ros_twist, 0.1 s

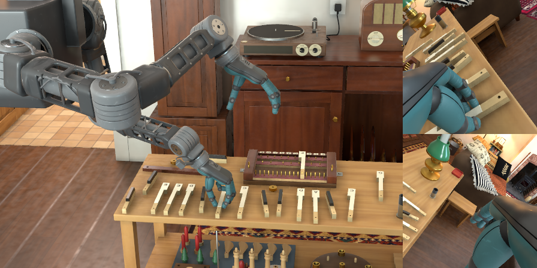R 587 -61 406, 0 0 -100, 100 0 0, 96, tips 15 -12 123, 21 106 124, 4 106 125, -13 107 122. L 464 114 20, 1 0 -100, -100 -2 -1, 13, tips 15 -33 125, 24 -61 126, 6 -61 126, -10 -40 66. Base. Camera 768 -1673 1019, -18 90 -39, 98 18 -4

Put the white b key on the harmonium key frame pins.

right_twist: {linear: {x: 0.000, y: 0.000, z: 0.000}, angular: {x: 0.00, y: 0.00, z: 0.00}}
right_gripper: {position: 0.096}
right_thumb: {thumb_x: 0.000, thumb_y: 0.000, thumb_z: 0.000}
right_index: {index_x: 0.000, index_y: 0.000, index_z: 0.000}
right_middle: {middle_x: 0.000, middle_y: 0.000, middle_z: 0.000}
right_ring: {ring_x: 0.000, ring_y: 0.000, ring_z: 0.000}
left_twist: {linear: {x: 0.000, y: 0.000, z: 0.000}, angular: {x: 0.00, y: 0.00, z: 0.00}}
left_gripper: {position: 0.000}
left_thumb: {thumb_x: 0.001, thumb_y: -0.038, thumb_z: 0.001}
left_index: {index_x: 0.000, index_y: 0.026, index_z: 0.001}
left_middle: {middle_x: 0.000, middle_y: 0.041, middle_z: 0.002}
left_ring: {ring_x: 0.000, ring_y: 0.000, ring_z: 0.000}
cmd_vel: {linear: {x: 0.000, y: 0.000}, angular: {z: 0.00}}
